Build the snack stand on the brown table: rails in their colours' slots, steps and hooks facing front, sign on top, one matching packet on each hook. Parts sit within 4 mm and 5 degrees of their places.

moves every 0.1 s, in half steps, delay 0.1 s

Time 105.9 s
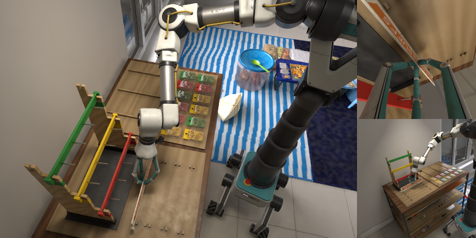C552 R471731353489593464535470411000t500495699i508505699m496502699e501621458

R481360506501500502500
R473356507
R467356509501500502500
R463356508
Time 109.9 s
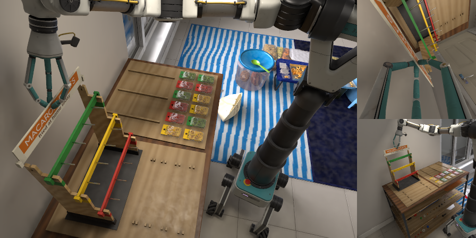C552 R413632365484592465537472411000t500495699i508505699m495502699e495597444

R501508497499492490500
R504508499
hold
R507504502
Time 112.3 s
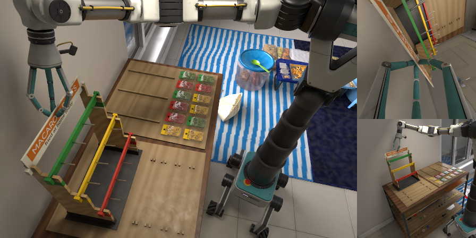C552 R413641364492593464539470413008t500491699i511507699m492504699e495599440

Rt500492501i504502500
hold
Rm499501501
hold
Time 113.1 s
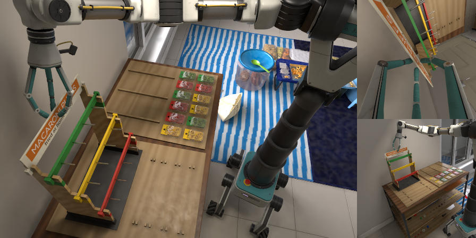C552 R413640364492593464539470413025t500482700i517510700m484509700e495599440

R534420495e501472489
R568434491
R602462484
R628492480
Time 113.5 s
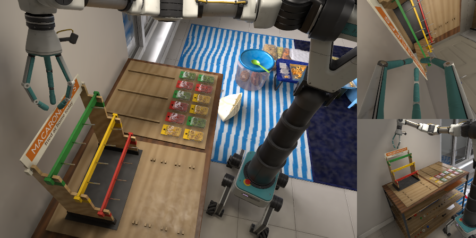C552 R418629363491593464539470413025t500482700i516510700m484509700e495595441

R634506480
R616510481
R587508484
R554504491
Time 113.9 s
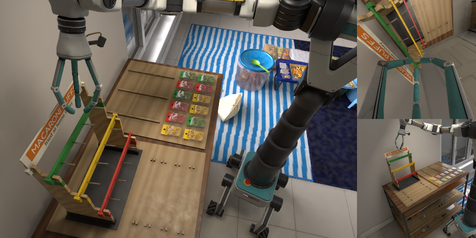C552 R437630360490593464539470413025t500482700i516510700m484509700e496597455

R528502495
hold
hold
hold
hold
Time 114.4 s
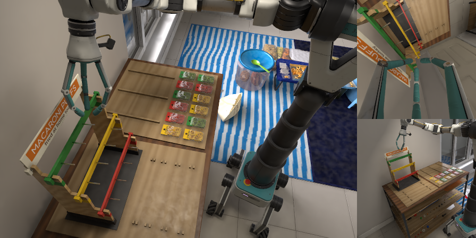C552 R442630359491593464539470413025t500482700i516510700m484509700e497597458

hold
B500501497
B501503487
B502507472
B504511456
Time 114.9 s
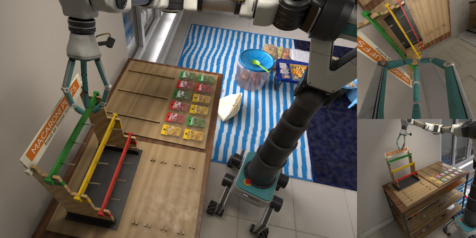C552 R440631363491593464537470412025t500482700i516510700m484509700e498597459

B505514443
B506516433
B506517427
B506518423
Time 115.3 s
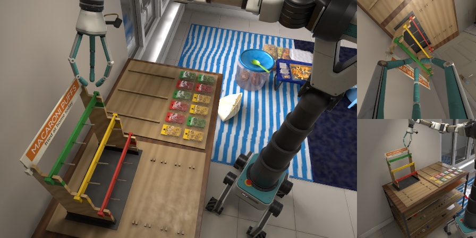C552 R438630392485593466521470407025t500482700i516510700m484509700e509597476

B506518423
B506517426
B506516433
B504513443
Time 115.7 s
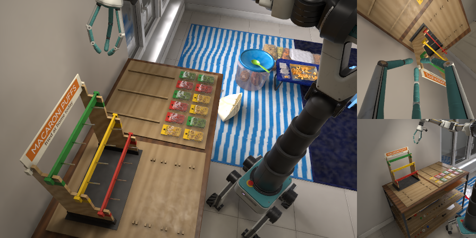C552 R442630430478593470501470405025t500482700i516510700m484509700e529597496

B503509456
B502506470
B501503485
hold
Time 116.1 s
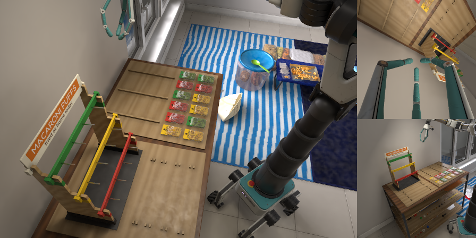C552 R447631450475593473490469405025t500482700i516510700m484509700e542597506

hold
hold
B500500500
R505502496e496514495
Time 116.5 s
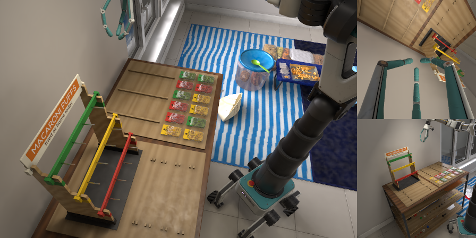C552 R446631450475593473490470405025t500482700i516510700m484509700e543597507

R506516498e496536493
R504538499e493560490
R504556499e493576490
R504566499e495584491
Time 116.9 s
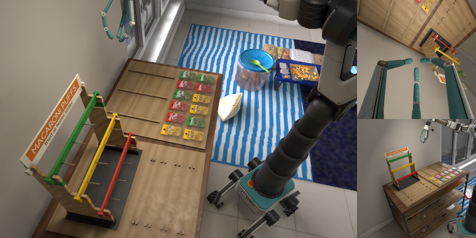C552 R447634450475593473490470405025t500482700i516510700m484509700e542601506

R504564501e496580493
R504560499e495578491
R504552499e495572491
R504550499e493568490
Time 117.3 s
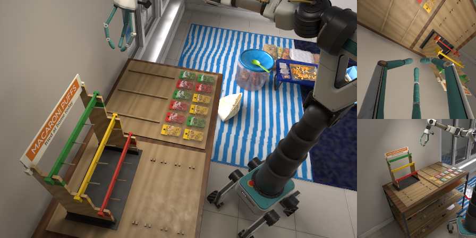C552 R447645450475593473490470405025t500482700i516510700m484509700e542613505

R504548499e493570490
R504540501e489572485
R504524499e488560483
hold
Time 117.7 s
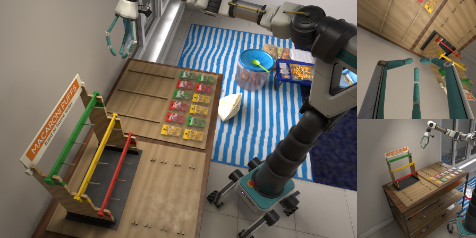C552 R447653450475593473490470405025t500482700i516510700m484509700e541624504

hold
hold
hold
hold
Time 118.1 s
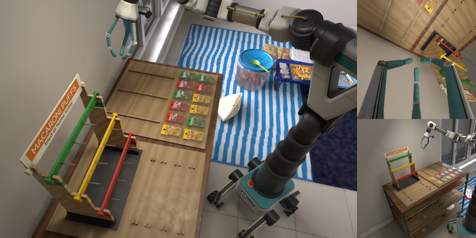C552 R447653450475593473490470405025t500482700i516510700m484509700e540629503

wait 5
R516508499501498497500t500499500i501500500m499501500
R533520498500494494500t500493500i506503500m494503500
R561544495501490485500t500488500i510506500m490506500
R586562493501484479500t500484500i514508500m486508500
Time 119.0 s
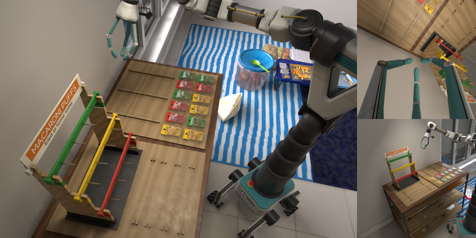C552 R448655450476593473491470405028t500480700i518510700m482510700e541629503

R606580489502480474500t500483500i515509500m485509500
R614586488502478472500t500487500i512507500m488507500
R618590487501478470500
R620592487502478468500
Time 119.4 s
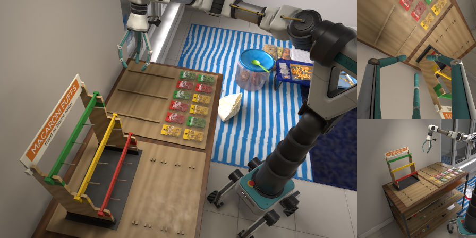C552 R463666448490596473496472404069t500459700i535520700m465520700e547627511

R620592487502478468500
R620594487502478468500
R620592487501478470500
R620594487501478470500
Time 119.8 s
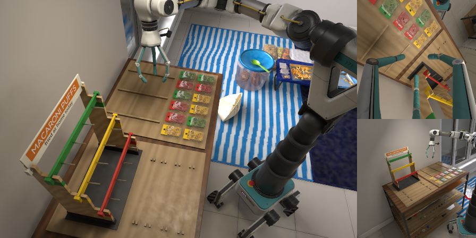C552 R482681446509596474503473404074t500457700i538522700m462522700e552623516

R620594487503478470500
R619594485503478470500
R619594485503478470500
R619596485503478470500
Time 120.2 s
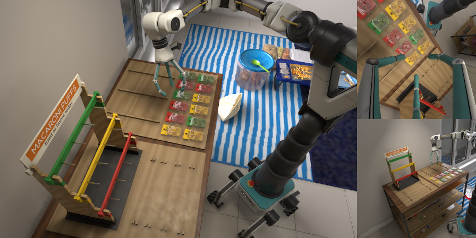C552 R502696445527593477510474404074t500457700i538522700m462522700e554622518

R617596485501478470500
R613598487501480470500
R601602488502482474500
R587606489501484479500
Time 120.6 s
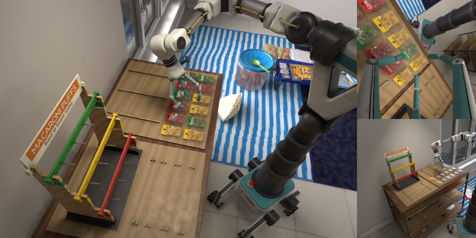C552 R521711443544588482517472405074t500457700i538522700m462522700e554626518

R566612491501488485500
R546610493501492489500
R530596496
R518576498501498497500
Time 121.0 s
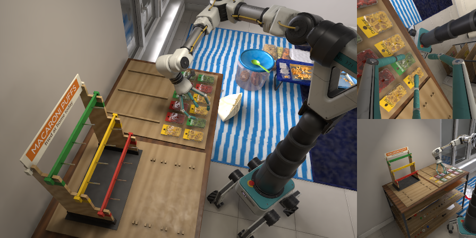C552 R533728442554583487521471407074t500457700i538522700m462522700e553636515

R508546499
hold
hold
hold
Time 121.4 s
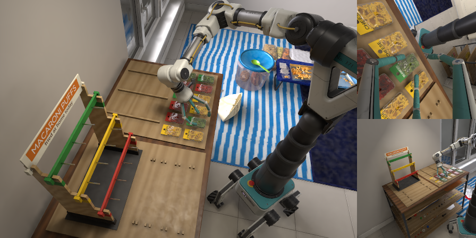C552 R535738442556582487521471407074t500457700i538522700m462522700e553642513

R504498499
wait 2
R502498499
R502500499
R499512498
R499524496499500498500t500503500i498498500m503498500
